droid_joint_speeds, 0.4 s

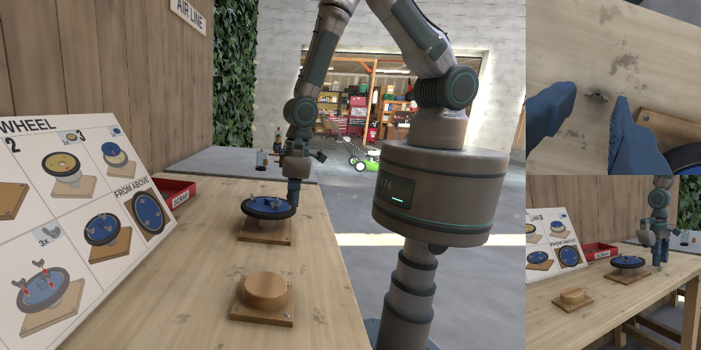R joints 3 44 120 1 16 21, 488 -21 861, 0 0 -100, 41 91 0, 40. Torso joints 271. Base. Camera 816 672 1122, -31 -92 -24, -95 31 5

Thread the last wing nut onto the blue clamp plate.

[0.02, 0.13, -0.03, 0.01, -0.10, -0.03, 0.63, 0.000, 0.000, 0.000, 0.000]
